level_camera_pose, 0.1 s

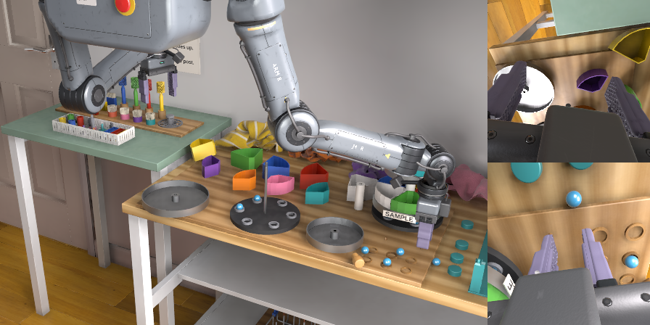R 449 772 1274, 0 100 0, -42 0 -91, 31. L -256 572 1779, 0 100 0, 73 0 69, 94. Base. Camera 830, 0 41 91, 100 -1 0
R612693568500600500458500409031 L436643695500600500573500569094 B500500500

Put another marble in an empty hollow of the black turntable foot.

R619694562500600500454500411031
